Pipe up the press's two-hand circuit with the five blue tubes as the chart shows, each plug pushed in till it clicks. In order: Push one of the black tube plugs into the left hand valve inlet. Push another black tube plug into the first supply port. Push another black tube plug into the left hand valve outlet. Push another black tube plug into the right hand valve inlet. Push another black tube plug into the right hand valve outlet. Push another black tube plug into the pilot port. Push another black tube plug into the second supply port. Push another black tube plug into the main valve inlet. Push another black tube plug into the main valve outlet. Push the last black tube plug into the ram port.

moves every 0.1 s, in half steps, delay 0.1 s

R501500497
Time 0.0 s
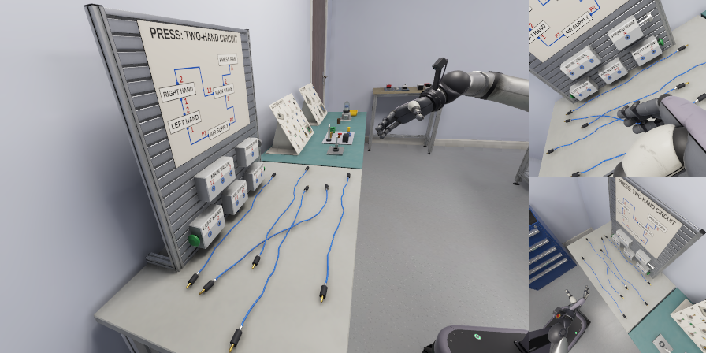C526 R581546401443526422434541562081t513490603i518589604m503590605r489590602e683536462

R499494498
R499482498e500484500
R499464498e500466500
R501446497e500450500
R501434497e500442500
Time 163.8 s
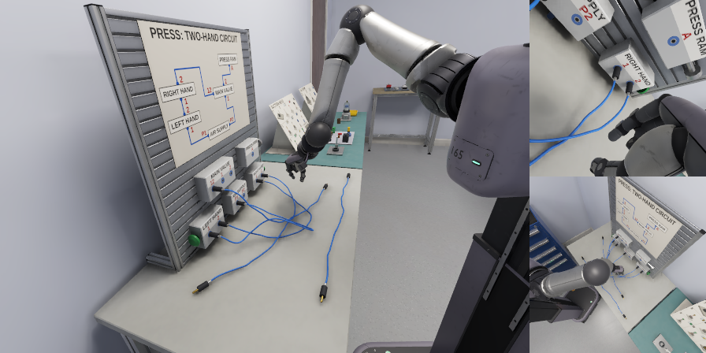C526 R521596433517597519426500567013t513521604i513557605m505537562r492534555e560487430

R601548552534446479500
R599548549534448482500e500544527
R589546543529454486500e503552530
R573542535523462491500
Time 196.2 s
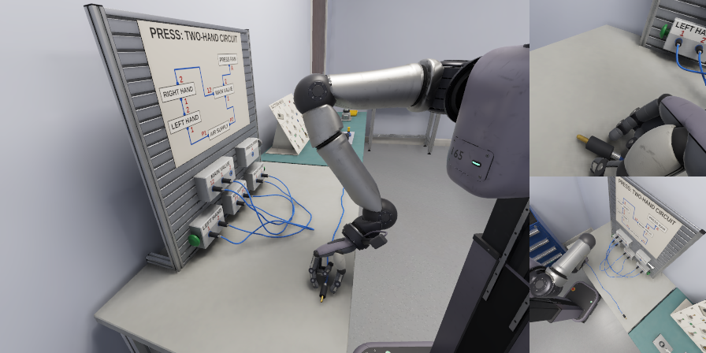C526 R522618341479582447408500538013t512522604i513558605m505536562r492534556e524522383

hold
Rt500503500i500497500
Rt500509498i501491498m500501498r500500498
Rt501515496i502485496m500500497
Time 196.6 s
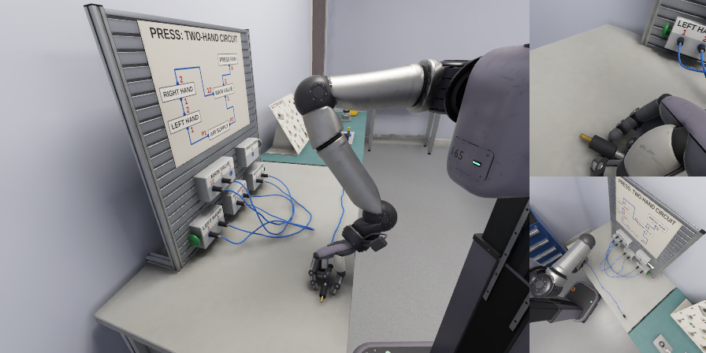C526 R522619341479582447407501538011t513523604i513557605m505536562r492534556e524523382

R499502498t502521493i503480493r500500497
R499502498t501516494i502485494m500500497
Rt500509498i501492498r500500498
Rt501511497i502490497m500500497r500500498
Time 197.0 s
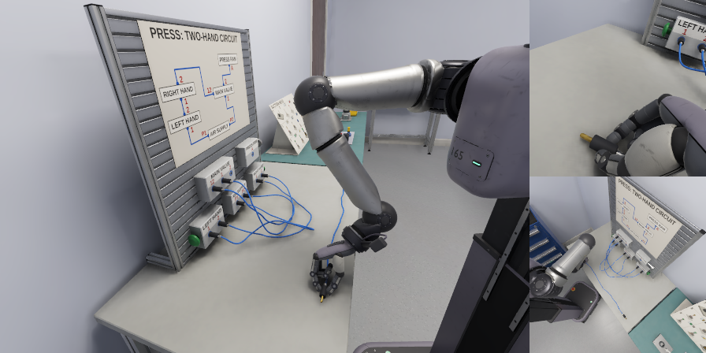C526 R522619341479582447407501538001t514529603i513550604m505536558r492534553e524523382

Rt500513495i502487495r500500498
Rt501515494i503484494m500500497r500500498
Rt501518492i503482492r500500498
Rt501519492i503481492r500500498
Rt501520492i503480491m500501498r500501498
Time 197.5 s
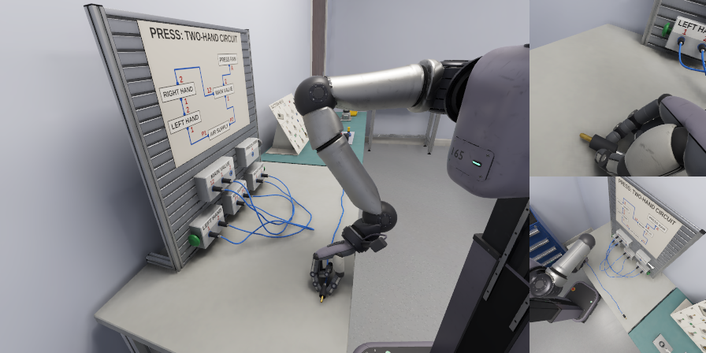C526 R522619341479582447407501538001t514530603i514550604m505537555r492534550e524523382

R500502500
hold
Rt503520492r500501499
hold
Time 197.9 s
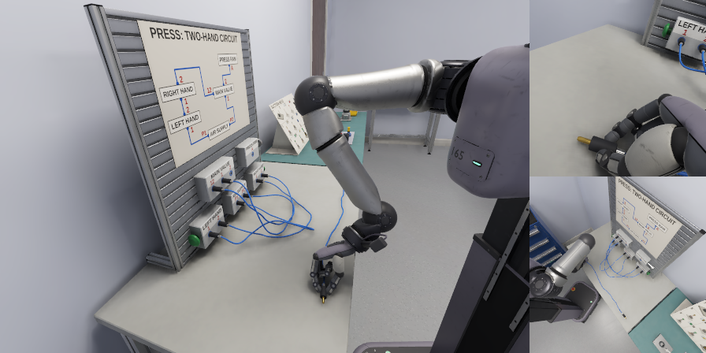C526 R522619340479582447407500538001t513530603i515550604m505537553r492535548e524523382

R501500502
R498486504501504502500
R493466508502510503500
R484442515503522510500t503516494i502485494
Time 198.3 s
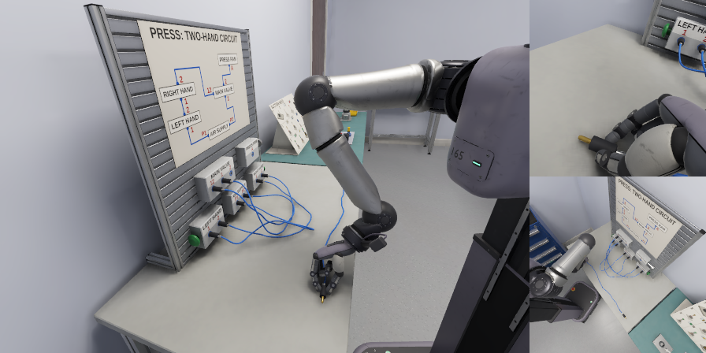C526 R522618341478582447408500538001t513530603i514550604m505537553r492536547e524522382

R473424525505536516500t503509497i500492497r500501499
R462414536507548522500t503508498i500493498
R453410545510558527500t503511496i501490496
R447410552513564528500t502514495i502488496
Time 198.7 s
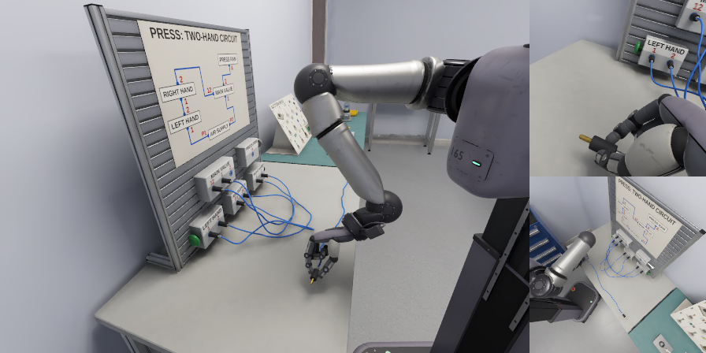C526 R518607345463581455416492554002t514529604i513550604m505537553r492537547e524516385

R443414557513566525500t502516493i503485494
R438416564514568519500t502518493i503483493
R434420569511570512500t502520491i503480491e512446523
R428422578505570504500t502520491
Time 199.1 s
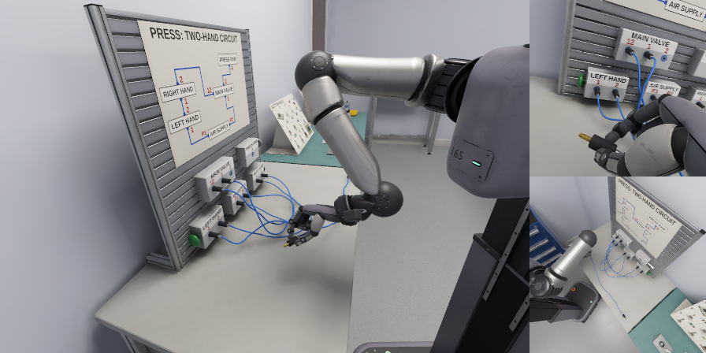C526 R507592356439577480444477580001t514530603i516550604m506537553r492537546e526511389

R426424585498568497500t504521491i501479490
R426430595490564490500t504517493i503484493
R426436602482562486500t502510497i501491497
R426446612476560485500t501508497i501493498
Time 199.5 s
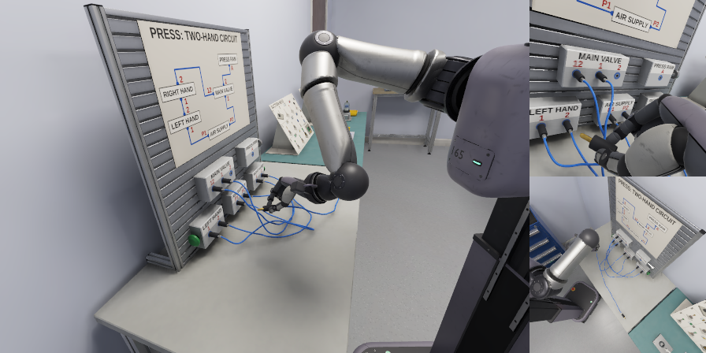C526 R495580371437577506480476595001t514530604i513550604m506537553r492537546e530501398

R432458620473558487500
R439476630473556490500
R449496633475552493500i501491497
R462516620480546497500
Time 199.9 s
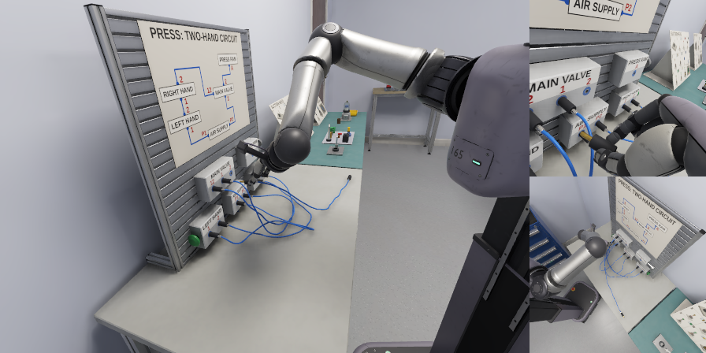C526 R483572392447583514513491599002t515530603i513551605m506537553r492537546e537497412

R473528597489538498500t500511496i502488496
R478528564496526501500t501514495i503486495
R480522537498516501500t500510497i502490496
R485512516t500508498i501492497
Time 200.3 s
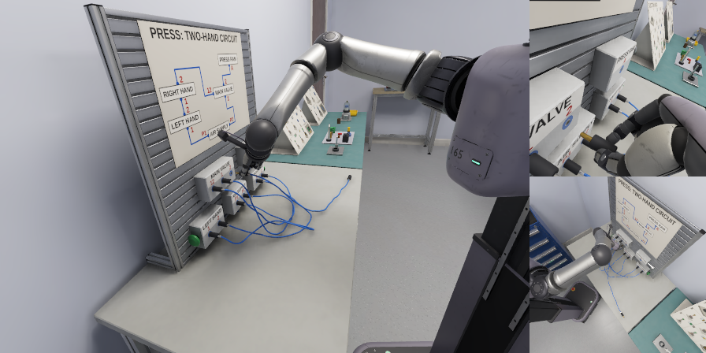C526 R478576410452586518536500593002t514530603i514550605m506537553r492537546e540501419

R494504505
hold
Rt501510497
hold
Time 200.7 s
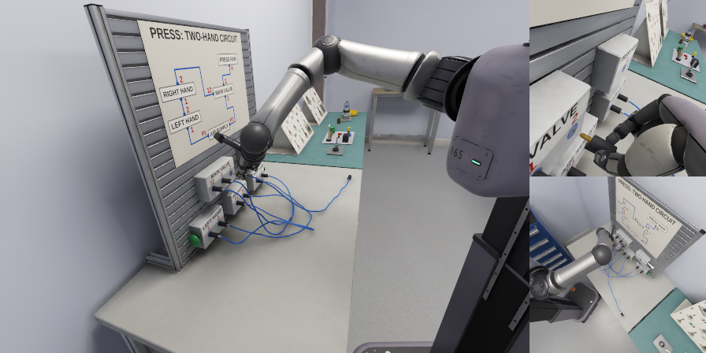C526 R476578412452586520539500592002t514529604i513550604m506537553r492537546e539503418

hold
hold
R497498500500496497500
R494496502499494496500
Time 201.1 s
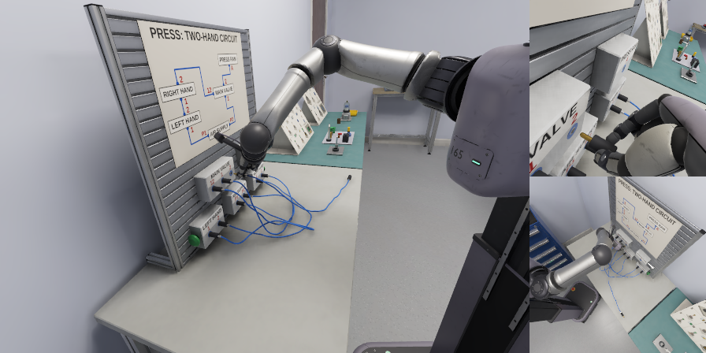C526 R476578412452586520539500592002t514529604i513550604m506537553r492537546e539503418

R490496503499494496500
R490496503
R491498502500498500500
R493498500
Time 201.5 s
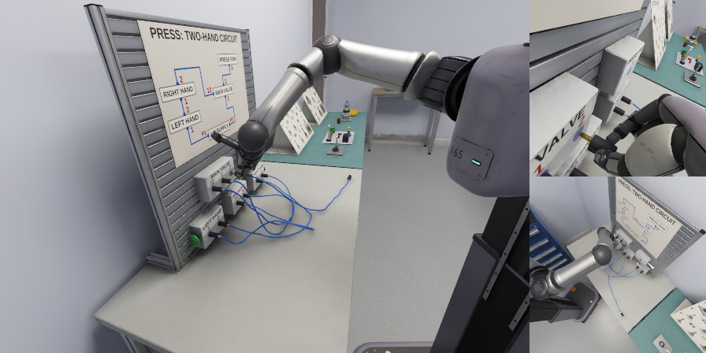C526 R474578413454587518536500593002t514529604i513550604m506537553r492537546e539503418

R496498501
hold
hold
hold
